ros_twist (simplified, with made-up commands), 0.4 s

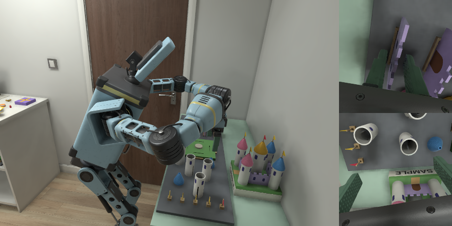R 479 -291 1112, -1 1 -100, 1 100 1, 110. L 626 186 926, 0 0 -100, -99 17 0, 26. Base. Camera 258 -1063 1570, 4 92 -40, 100 -2 5

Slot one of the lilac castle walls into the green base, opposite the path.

right_twist: {linear: {x: 0.000, y: 0.000, z: 0.000}, angular: {x: 0.00, y: 0.00, z: 0.00}}
right_gripper: {position: 0.110}
left_twist: {linear: {x: 0.000, y: 0.000, z: 0.000}, angular: {x: 0.00, y: 0.02, z: 0.00}}
left_gripper: {position: 0.000}
cmd_vel: {linear: {x: 0.000, y: 0.000}, angular: {z: 0.000}}
